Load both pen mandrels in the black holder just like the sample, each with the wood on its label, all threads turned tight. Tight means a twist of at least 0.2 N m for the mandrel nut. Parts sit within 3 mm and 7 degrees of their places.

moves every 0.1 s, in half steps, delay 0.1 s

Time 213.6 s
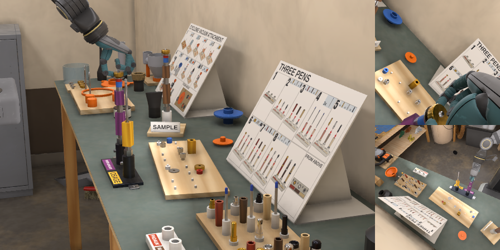C517 R461587637500600500598500521009t514523590i515553591m506536555e380507672

R502498497500526500500
R502498497500526500500m500501499
R502498497500526500500
R502498497500526500500
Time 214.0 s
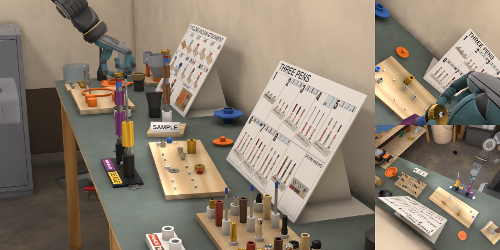C517 R461587637500600500600500508009t513523591i515553591m506537554e378506673

R502498497500526500500
R502498497500524500500
R502498494500526500500
R502498494500522500500
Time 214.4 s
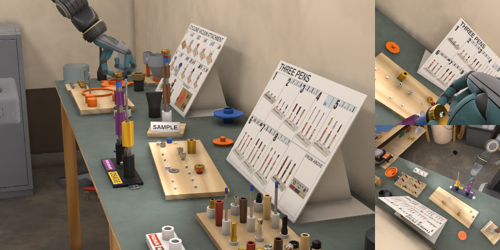C517 R461587637500600500600500494009t512524591i515553591m506537553e377506675

hold
hold
hold
hold
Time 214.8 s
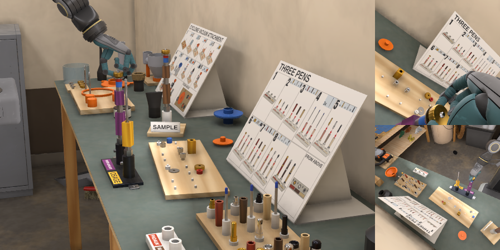C517 R461587637500600500599500487009t512524591i515553591m506537553e376505676

R502498494500506500500t506520490i504481489m500501499
R502498494500512500500
R502498494500518500500
R501498496500520500500
R499498494500522500500
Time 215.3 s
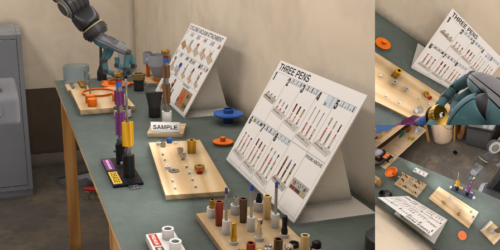C517 R461587637500600500598500482010t513523591i515553591m506538553e376505677

R499498494500522500500
R499498494500524500500
R499498494500524500500
R499498494500524500500
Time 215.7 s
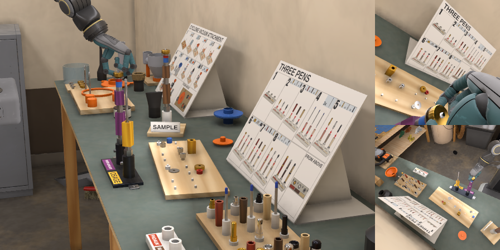C517 R461587637500600500596500471010t514523591i515553591m506538552e376505678

R499498494500522500500
R499498494500522500500
R499498494500522500500
R499498494500520500500
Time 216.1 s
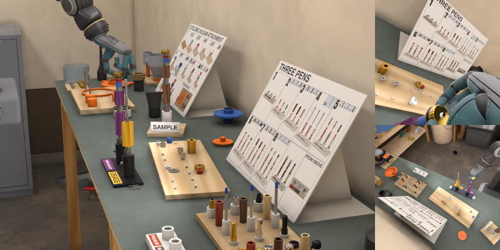C517 R461587637500600500591500460010t513523591i515553591m506538552e376505681

hold
R498498496500500500500t499516491i504482489
Rt497511494i504483489
R492496497t497509495i504483489
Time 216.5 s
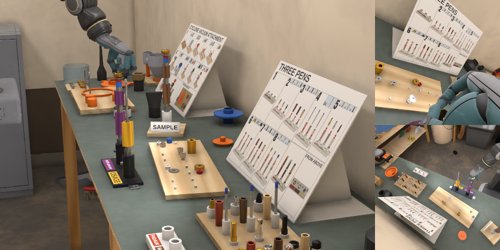C517 R462588638499600500588501453000t521537585i516546590m506538552e377505683

Rt497510494i504483488
Rt497511493i504482488
Rt497512492i504482488
R497498498t497513491i504482488
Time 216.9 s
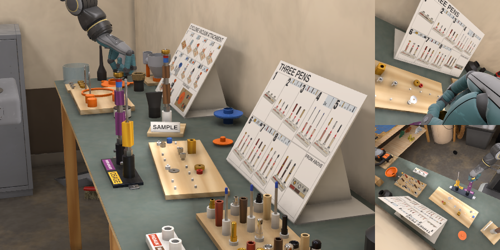C517 R463588638499600500589501455000t521538587i516543590m506538552e377505682

Rt497513490
Rt496508495i503489493
Rt494501499i501496498m500499502
R498498499t493499501i500498499m500499503
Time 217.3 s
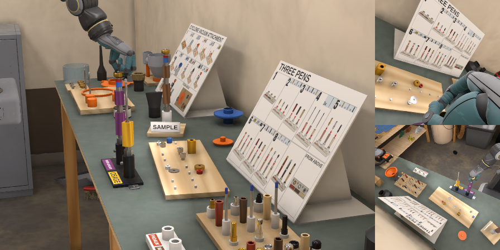C517 R463588638499600500589501455000t522542587i517540590m506538552e377505682

Rm500499504
R498500499t494504497i502492495
Rt495505496i502491494
Rt494504496i501493495
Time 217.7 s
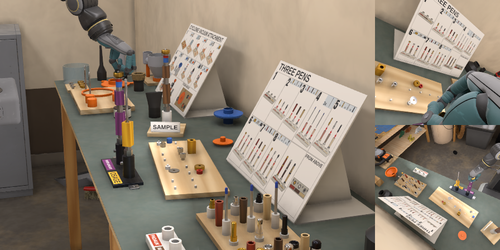C517 R463587638500600500589500455000t523541588i516541590m506537556e378505682

R500500500t495502497i501495496
hold
Rt495504495i500493494
Rt496507492i501490491m500500499
Rt497506493i500491492
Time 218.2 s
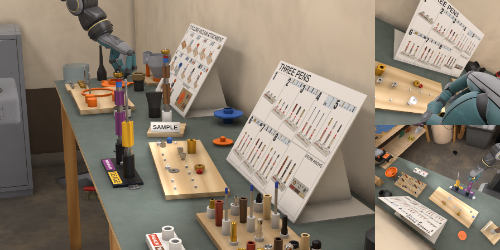C517 R463587638500600500589500454000t524540587i517541590m506537557e378505682

Rt496496499i498501497m500500501
Rt493479504i496518504m500500505
Rt494471505i495529505m499499506
R500498497t496472504i495526504
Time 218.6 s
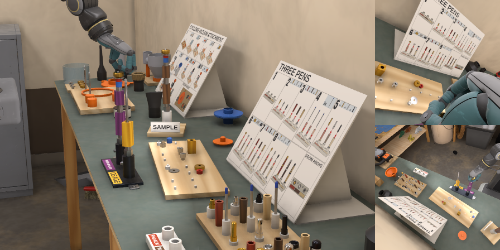C517 R463587638500600500589500454000t521532587i515548590m506537559e378505682

Rt496485501i497514501
Rt497495500i499504499
Rt497500500i500499499
Ri500498499
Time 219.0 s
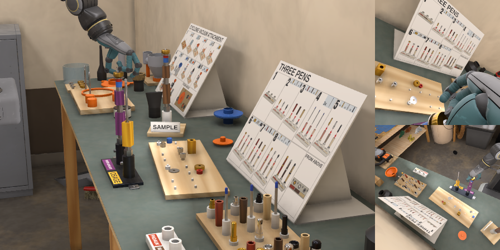C517 R463587638500600500589501454027t516512590i513568593m505536562e378505682

Rt499501500
Rt499501500i500498500
hold
Rt500501500
Rt500501500
Rt499501500i500499499
Rt499502500
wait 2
R492498494500484500500
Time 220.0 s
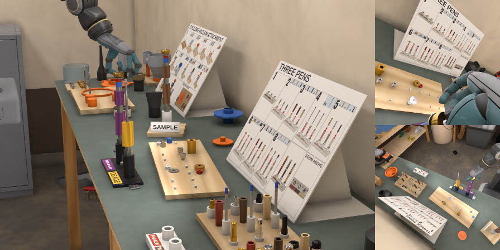C517 R463587638500600500589500455022t514515590i513564591m505536562e378505682

R481496489500470500500
R477494484501460498500
R482494487501458498500
R491496491501470498500
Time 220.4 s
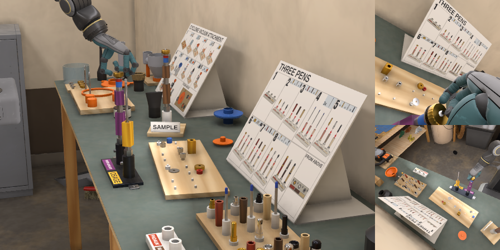C517 R460587637500600500595500469022t514515590i513564591m505536562e375505679

hold
R500498500500494500500
hold
hold
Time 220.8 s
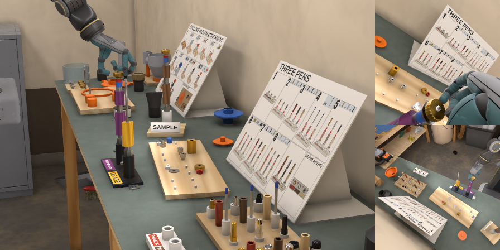C517 R459586636500600500598500479022t514515590i513564591m505536562e374505677

R500500500
R503502500t500503500i500495500
R506502502
R509504504t500503500
R508502503t500502500i500495500
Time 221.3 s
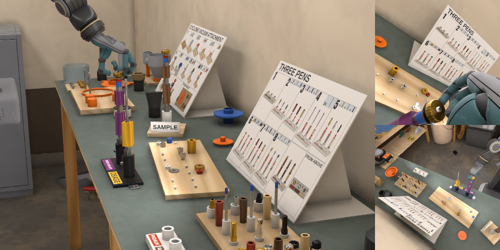C517 R460587636500600501598500479018t514517590i514560591m505536562e375505677

R504502501500504500500t501503500i501495500
R503500500500510500500i501495500
R500500500500518500500t501503500i500501500
R500500500500522500500t500503500
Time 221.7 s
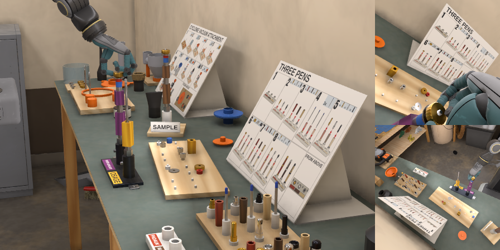C517 R461587636500600500597500476013t514520590i515556592m505536562e375505677

R500500500500524500500t500502499i501496498
R500500500500524500500t500509497i502487495m500501498
R502500501500524500500t502516492i504481490m501500497
R500498500500524500500t502519491i503481489
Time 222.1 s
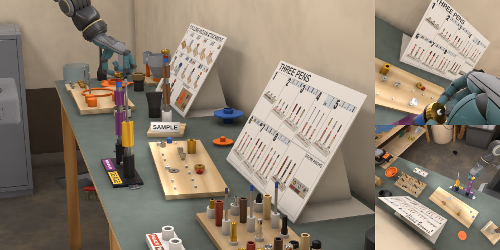C517 R460587636500600501593500463011t514523590i515555591m505537561e375505679

R500498500500524500500t503520491i504481489m500500497
R500498500500524500500
R500498500500524500500i503481489m500500497
R500498500500524500500
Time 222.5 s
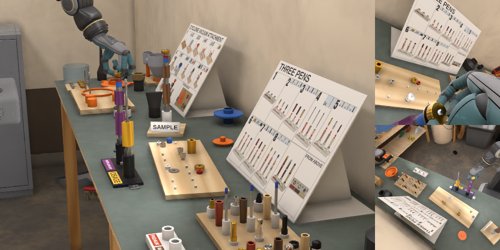C517 R460587637500600501586500449009t512524590i515554591m505536557e376505682

R500498500498522499500
Rm500500498
hold
hold
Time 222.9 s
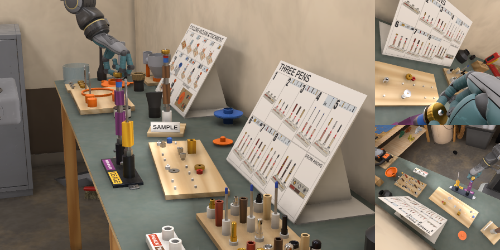C517 R460587637501600500581500442009t511524590i515554591m505536555e377505685

Rt507519490m500501498
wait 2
R501498498500508500500
R500498497500514500500
R501498498499520502500
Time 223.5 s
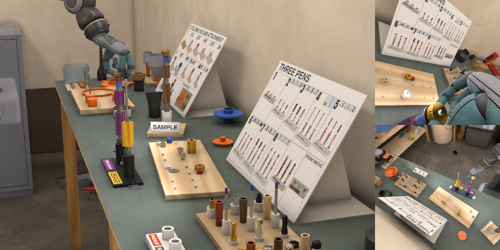C517 R460587637501600500580500440009t511524590i515554591m505537553e377505685

R500498497500522500500
R500498500500522500500
R500498500500522500500
R500498500500522500500
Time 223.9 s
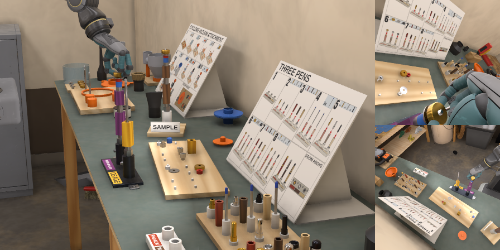C517 R460587637501600500574500433009t512524590i515554591m505537553e378506688

R500498500500524500500
R498498499500524500500
R498498499500522500500
R500498497500516500500t508519490
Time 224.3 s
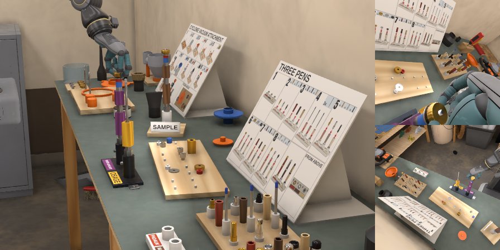C517 R460587637501600500564500423009t511524590i515554591m505537553e381508693

hold
hold
hold
Rt507516492i502484492
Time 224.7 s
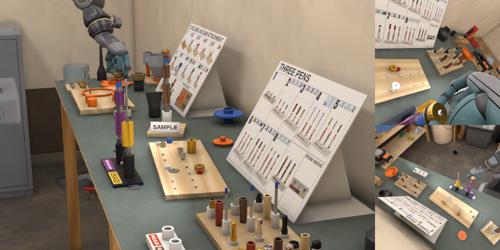C517 R460587637501600500560500420009t511524590i515554591m505537553e382508694

Rt503506498i501493498
Rt499500500i498500500
Rt498499500i494502500
R502500501t500498500i498502499
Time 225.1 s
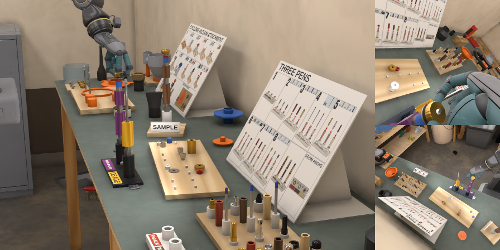C517 R460587636501600500560500420010t511523591i518555592m505537553e382508694

Rt500497500i499502499
Rt501495499i499505499m500500501
Rt502492499i498508499m500499505
Rt503495500i498506500m500500505
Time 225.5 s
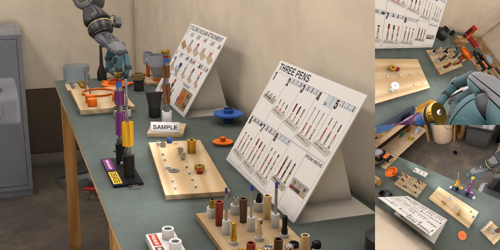C517 R460587636501600500560500420015t510520591i516558591m505537553e382508694

Rm500500505
Ri499500500m500500505
hold
Rm500500503
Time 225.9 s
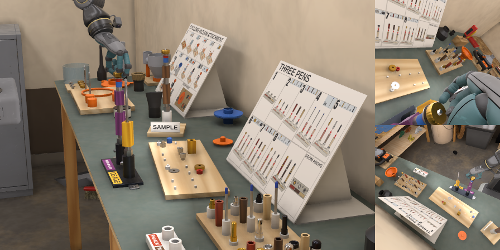C517 R460587637501600500560500420023t513515591i514564591m505537559e382508694

hold
hold
R503474500
R507454500t500502500i500498501
R532470510502502497500i500498500
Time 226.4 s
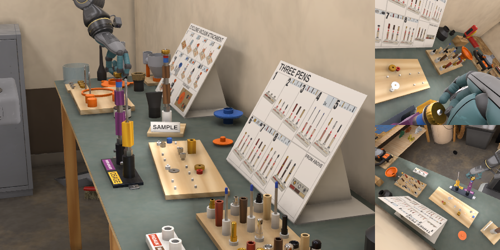C517 R460586637501600500560500420023t513515591i513564591m505537562e381508694

R557512520505504493500t501509498i501492498m500500498
R578560528508508489500t501503500i501497500m500500501
R584588530510508485500t501505498i501493498m500500499
R586602531511510481500t500498501i500501501m500500501
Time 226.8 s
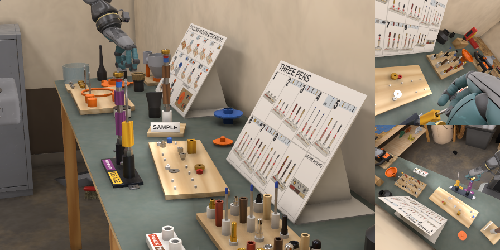C517 R468585639504600502558500419014t514521590i514558590m505537561e386511695

R583606532512510479500t500502499i500496499
R583608532512510479500t500498501i500503501
R581608531512508479500i500502501
R574614528512508479500
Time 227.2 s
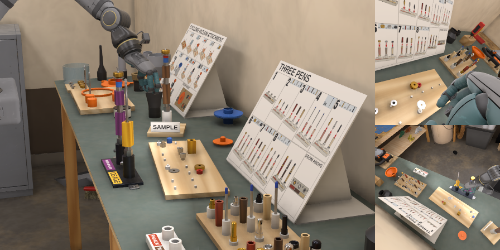C517 R482602645514599509553500415013t514521590i515556590m505537562e399521697

R564616523512510479500
R546614518510508483500
R531606512508506486500
R515588506504504491500
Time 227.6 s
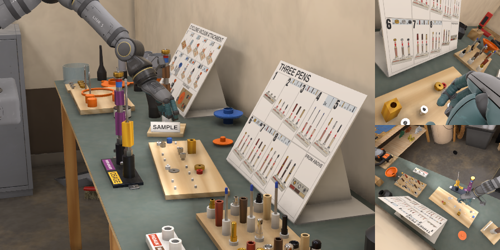C517 R494621649524596514549500413016t514520590i514559591m505537562e409534696

R508568503
R503540500
hold
hold
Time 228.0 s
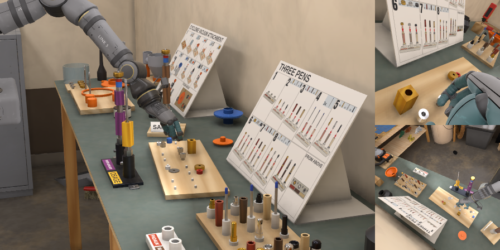C517 R496634650528595515547500412016t514520590i514559591m505537562e414542695

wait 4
R498498499
hold
hold
hold
